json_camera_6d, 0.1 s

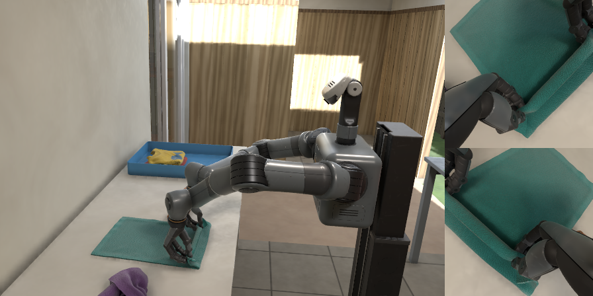R -91 313 1547, 53 83 16, -85 52 12, 0, tips 18 43 122, 25 59 125, 6 57 124, -13 51 121. L -120 373 1355, 54 83 17, 79 -42 -44, 1, tips 16 -42 122, 24 -58 124, 6 -60 125, -13 -53 121. Base. Camera 1605, 3 -95 -30
{"right": {"position": [-0.091, 0.313, 1.547], "rotation": [-0.018, 0.201, -0.980, -0.848, 0.515, 0.121], "gripper": 0.000, "thumb": [0.018, 0.043, 0.122], "index": [0.025, 0.059, 0.125], "middle": [0.006, 0.057, 0.124], "ring": [-0.013, 0.051, 0.121]}, "left": {"position": [-0.120, 0.373, 1.355], "rotation": [0.293, -0.370, 0.882, 0.792, -0.423, -0.440], "gripper": 0.001, "thumb": [0.016, -0.042, 0.122], "index": [0.024, -0.058, 0.124], "middle": [0.006, -0.060, 0.125], "ring": [-0.013, -0.053, 0.121]}, "base": [0.000, 0.000, 0.000]}

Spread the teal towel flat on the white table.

{"right": {"position": [-0.098, 0.314, 1.550], "rotation": [-0.021, 0.199, -0.980, -0.833, 0.538, 0.127], "gripper": 0.000, "thumb": [0.019, 0.055, 0.116], "index": [0.024, 0.046, 0.120], "middle": [0.006, 0.052, 0.122], "ring": [-0.013, 0.055, 0.121]}, "left": {"position": [-0.127, 0.374, 1.357], "rotation": [0.290, -0.378, 0.879, 0.775, -0.446, -0.447], "gripper": 0.000, "thumb": [0.019, -0.054, 0.116], "index": [0.024, -0.048, 0.121], "middle": [0.006, -0.053, 0.123], "ring": [-0.013, -0.056, 0.121]}, "base": [0.000, 0.000, 0.000]}
